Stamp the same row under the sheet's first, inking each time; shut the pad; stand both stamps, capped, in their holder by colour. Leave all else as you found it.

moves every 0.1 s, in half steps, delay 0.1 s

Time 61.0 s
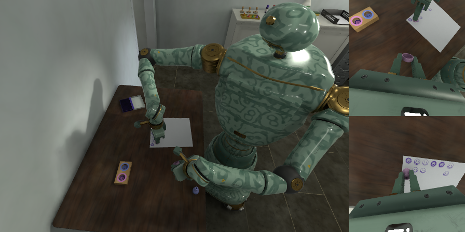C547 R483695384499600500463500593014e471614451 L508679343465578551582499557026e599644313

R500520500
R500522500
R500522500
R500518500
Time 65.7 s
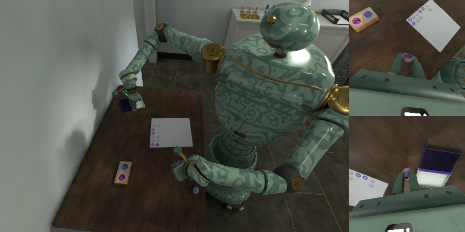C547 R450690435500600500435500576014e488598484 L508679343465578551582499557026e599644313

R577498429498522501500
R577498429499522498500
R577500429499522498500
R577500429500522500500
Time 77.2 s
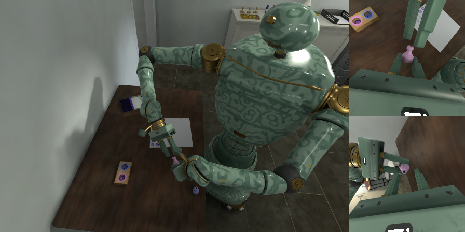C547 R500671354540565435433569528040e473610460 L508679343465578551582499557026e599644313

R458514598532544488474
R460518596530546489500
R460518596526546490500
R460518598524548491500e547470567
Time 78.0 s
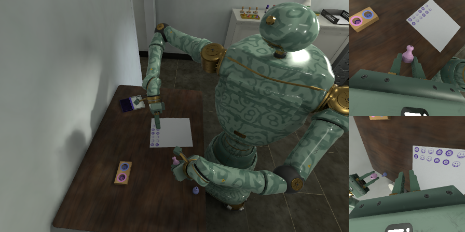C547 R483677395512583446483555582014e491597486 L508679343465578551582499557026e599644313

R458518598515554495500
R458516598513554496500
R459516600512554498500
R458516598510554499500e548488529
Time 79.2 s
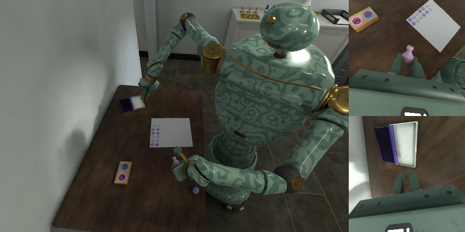C547 R456688462460589479579545541014e524595506 L508679343465578551582499557026e599644313

R487528533501514502500
R495520512
R499510502501500502500
R500504500
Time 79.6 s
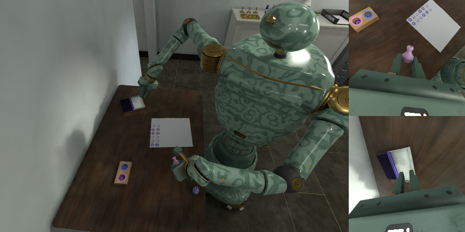C547 R453693469457589483583547532014e525599507 L508679343465578551582499557026e599644313

hold
R502502499
hold
R500498500
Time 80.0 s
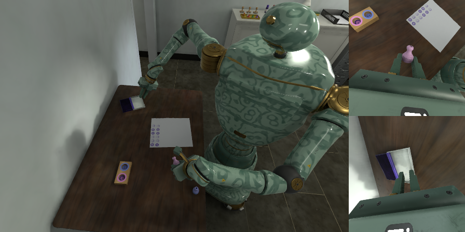C547 R453694469456588483582547532014e525600507 L508679343465578551582499557026e599644313

hold
R500502500
R502514499500498500500
R502526499
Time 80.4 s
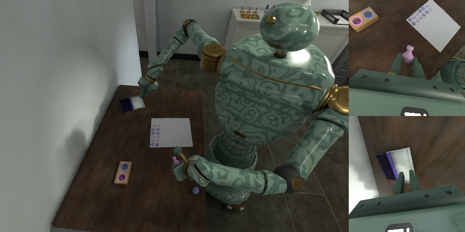C547 R453695469456588483582547532014e525601507 L508679343465578551582499557026e599644313

R500530500500498500500
R500526500
R502522499
R501518502
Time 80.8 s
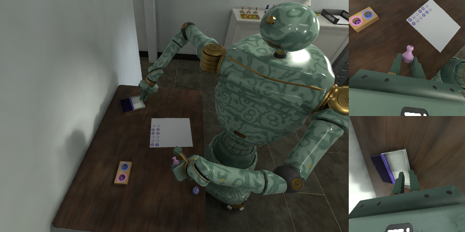C547 R453701469457588482582547533014e523605506 L508679343465578551582499557026e599644313

hold
hold
R500510500
hold
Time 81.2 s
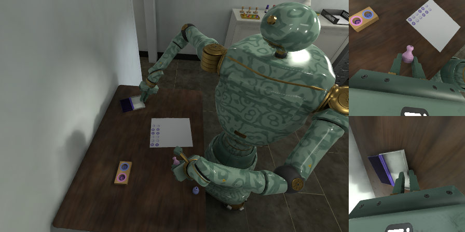C547 R453702469456588482582547533013e523605506 L508679343465578551582499558026e599644313

hold
R498504499
R494498500
R491498498
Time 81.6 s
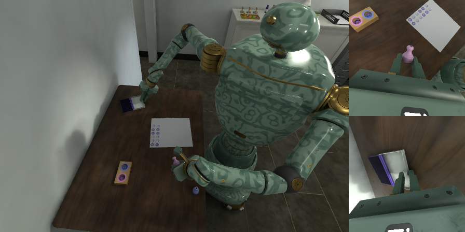C547 R453701469457588482582547533014e523605506 L508679343465578551582499557026e599644313

R493498496
R495492497
R495486497
R495476497
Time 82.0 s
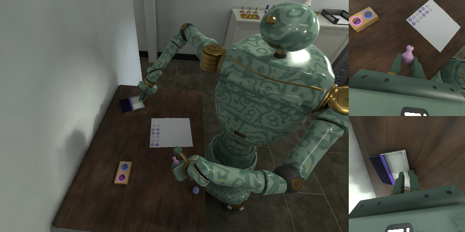C547 R451700468457588482582547533014e522604506 L508679343465578551582499557026e599644313

R493468498
R490466495
R486466494
R481468493
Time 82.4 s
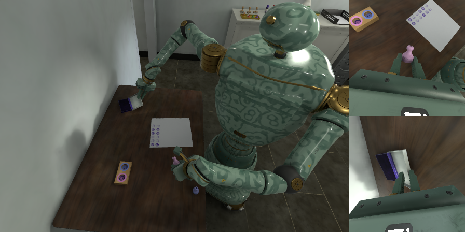C547 R449693467457588482582547533014e521600505 L508679343465578551582499558026e599644313

R481470491
R476472490
R474474491
R474478491503500495500
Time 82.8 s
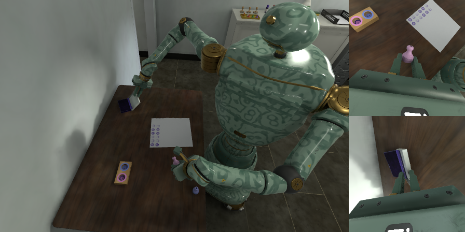C547 R444687465457588482582547533014e518597504 L508679343465578551582499557026e599644313

R472482490507500488500
R468488491515500473500
R467490489518500457500
R467494487522500447500
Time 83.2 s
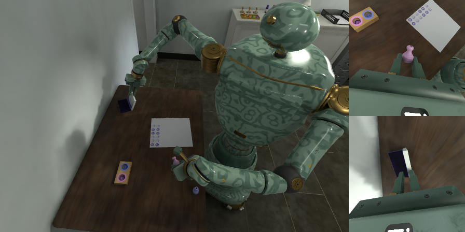C547 R437684463476596490589526537014e505593497 L508679343465578551582499558026e599644313

R464498486522500449500
R463500482514500464500
R466504483507500483500
R467506487505500494500
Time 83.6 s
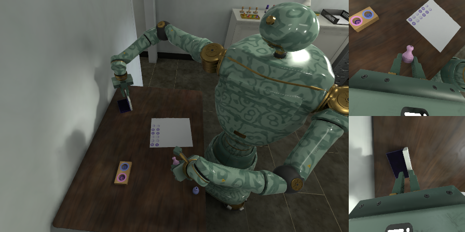C547 R429683459503600501592497538014e488597484 L508679343465578551582499557026e599644313

R465510488501500502500
R465514488494500516500
R470516490492502528486
R480518496497502526500
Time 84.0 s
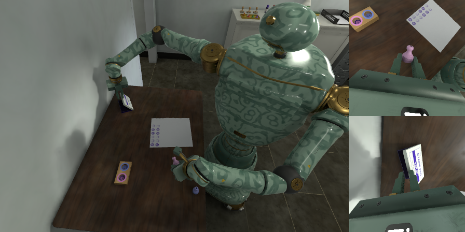C547 R422686456494600498592507538003e486599481 L508680343465578551582499557026e599644313

R489520497506500519500
R491520497511500516500
R491514497508500514500
R496510499505500509500
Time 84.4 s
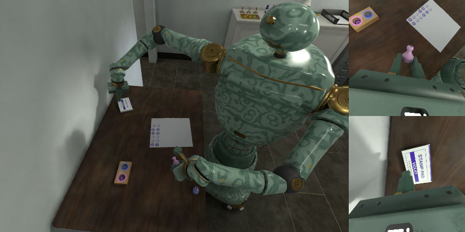C547 R419690455481598503591516538000e485599481 L508679343465578551582499557026e599644313

R500508500
R500504500501500502500
hold
hold
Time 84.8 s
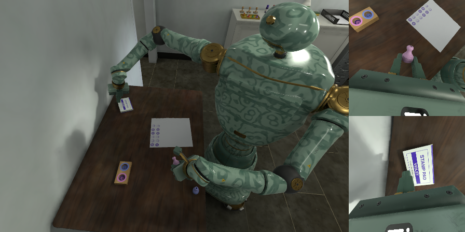C547 R419691455480598504591517538000e485599480 L508679343465578551582499557026e599644313

hold
hold
R507518502
R514534504
R511536503
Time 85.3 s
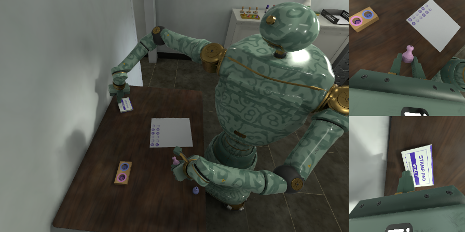C547 R421695455480598504591517538000e485600480 L508679343465578551582499557026e599644313

R504528501
R500524500
R500522500
R502518499
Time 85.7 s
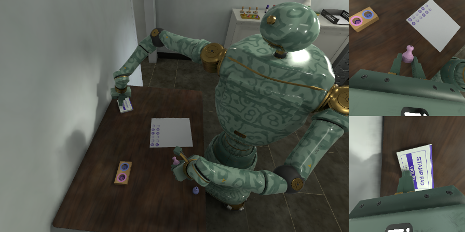C547 R421699456479598504591518538000e483602478 L509679343465578551582499557026e599644313

R502518501
hold
hold
R502496499
R504474499501498498540
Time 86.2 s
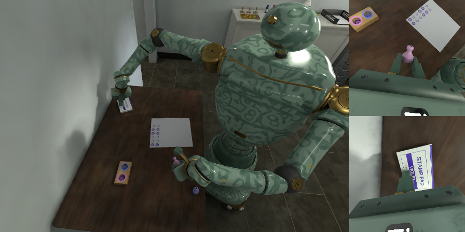C547 R421699456479598504591518538000e483601478 L508679343465578551582499558026e599644313

R509464487501492498500
R524468470498482494500e513494517
R543476447495462489500
R558478428492444486500
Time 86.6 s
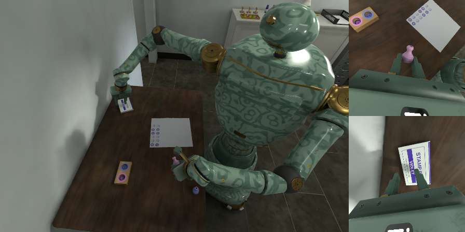C547 R425693451482598501587515547040e486599482 L508679343465578551582499557026e599644313

R567478417490434486500
R572476412486432488500
R573474409484432490500
R573474409483432491500
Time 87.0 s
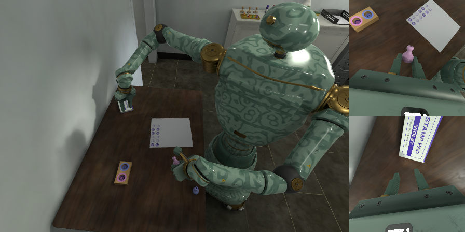C547 R439688432494599487556514582040e487598483 L508679343465578551582499557026e599644313

R573474409479432494500
R573474409476432497500
R573472409475434499500
R573472409473434500500
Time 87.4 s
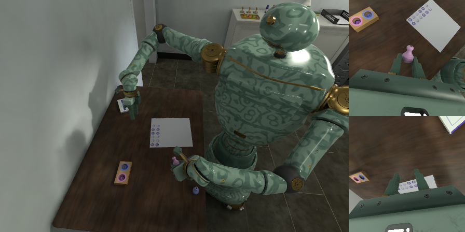C547 R455683413508596473510526596040e486598481 L508679343465578551582499557026e599644313

R573474409470436503500
R573474409468438505500
R571472410467440508500
R573470409463440509500
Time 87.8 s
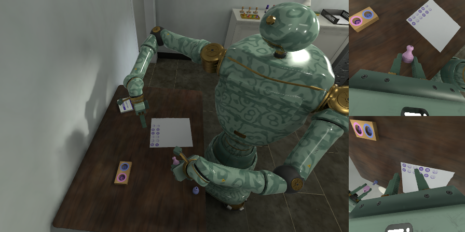C547 R470677393521589460464545582040e482601476 L508679343465578551582499557026e599644313

R574470411462440512500
R572470412460442514500
R572470412458446515500
R570472412457448515500
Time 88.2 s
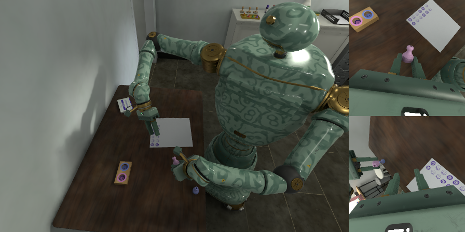C547 R486671373533579448430558543040e477605468 L508679343465578551582499557026e599644313

R570476414453450518500e476520447
R566480420456456520500
R548492438471472513500
R534506459487490504500
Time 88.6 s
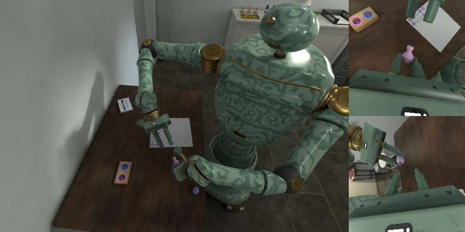C547 R500667355544566439415553497040e472610457 L508679343465578551582499557026e599644313

R518510478496498501500
R509508489
hold
hold
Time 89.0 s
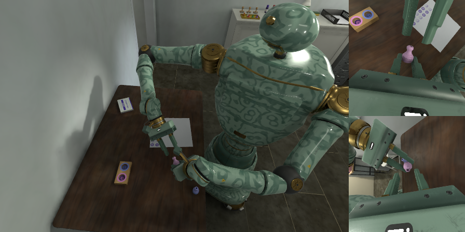C547 R503669350544565438415552494040e471612453 L508679343465578551582499557026e599644313

hold
R503510489
R508520477
R511520474
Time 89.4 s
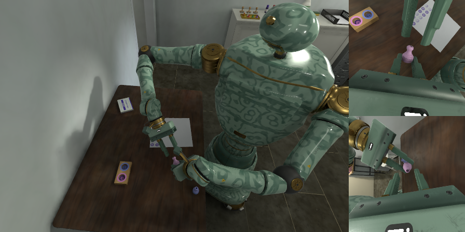C547 R504670349544565438415552494040e471613450 L508679343465578551582499558026e599644313

R513518479
R509514489
R505508494
hold
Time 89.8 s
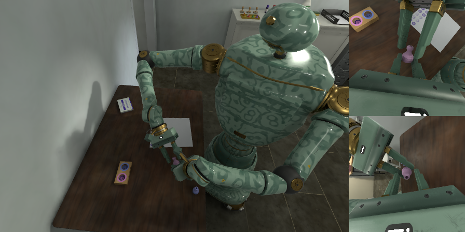C547 R505674345544565438415552494040e470615446 L508679343465578551582499557026e599644313

hold
R502498501
R502498501500500500460
hold
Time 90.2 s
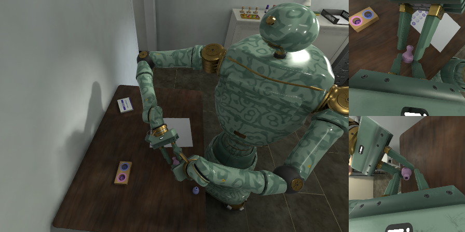C547 R506674345544565438415552494035e470615446 L508679343465578551582499557026e599644313

hold
hold
L501498502500500500524
hold
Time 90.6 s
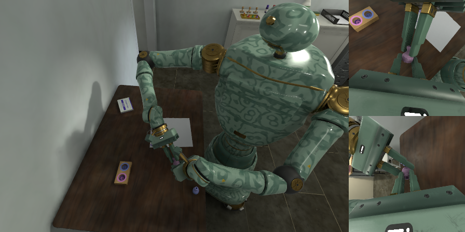C547 R506674345544565438415552494014e470615446 L508680343465578551582499557026e599644313

hold
hold
L502498499
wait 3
R486488510
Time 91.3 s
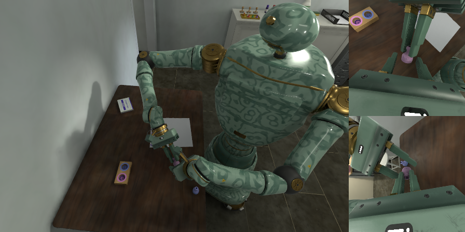C547 R506674345544565438415552494014e470615446 L508679343465578551582499557050e599644313

R468478520504502499500
R442486515521512500500
R421502503540522502500
R407516488549530504500
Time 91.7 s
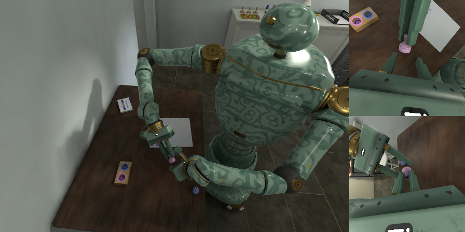C547 R496672348541571442415553505014e470612447 L508679343465579551582499557050e599644313

R398524481552536507500
R395528477553538511500
R394526475552540514500e496478403
R395526477549542517500
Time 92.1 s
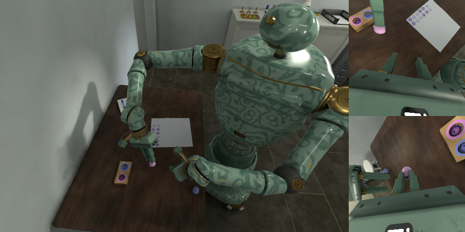C547 R478676344528588462419543540014e468610435 L508679343465579551582499558050e599644313

R396524479546544520500
R400526480542544523500
R409526481539542526500
R438526487527528519500
